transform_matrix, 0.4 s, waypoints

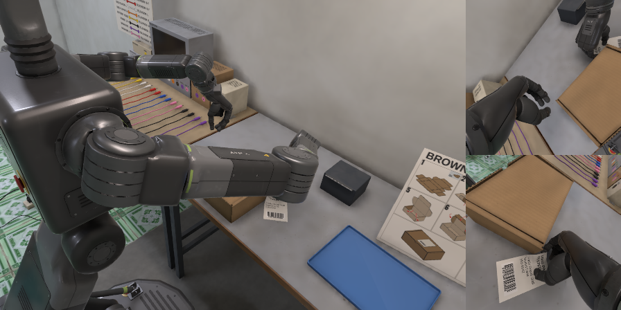R 518 -153 821, -16 -26 -95, -1 96 -26, 22, tips 15 21 124, 16 72 126, 6 43 74, -10 40 66, -21 39 60. L 483 100 974, -25 7 -97, -94 24 26, 8, tips 15 -35 124, 24 -58 125, 6 -58 125, -10 -41 66, -21 -39 60. Base. Camera -112 -578 1555, 56 55 -61, 73 -68 6
right matrix: -0.988 -0.007 -0.156 0.518 0.035 0.965 -0.260 -0.153 0.152 -0.263 -0.953 0.821; gripper: 0.022; thumb: 0.015 0.021 0.124; index: 0.016 0.072 0.126; middle: 0.006 0.043 0.074; ring: -0.010 0.040 0.066; little: -0.021 0.039 0.060
left matrix: -0.254 -0.935 -0.246 0.483 -0.967 0.245 0.070 0.100 -0.005 0.256 -0.967 0.974; gripper: 0.008; thumb: 0.015 -0.035 0.124; index: 0.024 -0.058 0.125; middle: 0.006 -0.058 0.125; ring: -0.010 -0.041 0.066; little: -0.021 -0.039 0.060
base: 0.000 0.000 0.000

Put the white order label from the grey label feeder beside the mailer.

right matrix: -0.982 -0.138 -0.127 0.523 -0.092 0.946 -0.312 -0.162 0.163 -0.295 -0.941 0.822; gripper: 0.021; index: 0.015 0.072 0.125; middle: 0.006 0.044 0.074
left matrix: -0.254 -0.935 -0.247 0.483 -0.967 0.245 0.070 0.100 -0.005 0.256 -0.967 0.973; index: 0.024 -0.059 0.125; ring: -0.010 -0.041 0.067
